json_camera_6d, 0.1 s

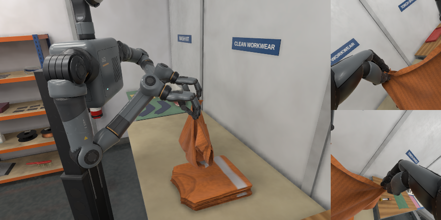R 120 18 834, 47 85 26, 86 -37 -34, 0, tips 12 43 122, 23 44 123, 6 54 128, -13 48 121. L 157 -64 1027, 46 85 25, -87 37 33, 0, tips 16 -39 124, 24 -53 124, 6 -52 126, -13 -48 121. Base. Camera 791, -6 -92 -38
{"right": {"position": [0.120, 0.018, 0.834], "rotation": [0.195, -0.384, 0.903, 0.862, -0.371, -0.344], "gripper": 0.000, "thumb": [0.012, 0.043, 0.122], "index": [0.023, 0.044, 0.123], "middle": [0.006, 0.054, 0.128], "ring": [-0.013, 0.048, 0.121]}, "left": {"position": [0.157, -0.064, 1.027], "rotation": [-0.191, 0.374, -0.907, -0.867, 0.368, 0.335], "gripper": 0.000, "thumb": [0.016, -0.039, 0.124], "index": [0.024, -0.053, 0.124], "middle": [0.006, -0.052, 0.126], "ring": [-0.013, -0.048, 0.121]}, "base": [0.000, 0.000, 0.000]}

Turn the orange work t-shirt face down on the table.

{"right": {"position": [0.120, 0.017, 0.834], "rotation": [0.194, -0.384, 0.903, 0.862, -0.372, -0.343], "gripper": 0.000, "thumb": [0.023, 0.075, 0.103], "index": [0.022, 0.026, 0.112], "middle": [0.006, 0.035, 0.118], "ring": [-0.012, 0.048, 0.121]}, "left": {"position": [0.157, -0.065, 1.026], "rotation": [-0.191, 0.374, -0.908, -0.867, 0.369, 0.335], "gripper": 0.000, "thumb": [0.023, -0.078, 0.102], "index": [0.022, -0.031, 0.113], "middle": [0.006, -0.037, 0.117], "ring": [-0.013, -0.048, 0.121]}, "base": [0.000, 0.000, 0.000]}
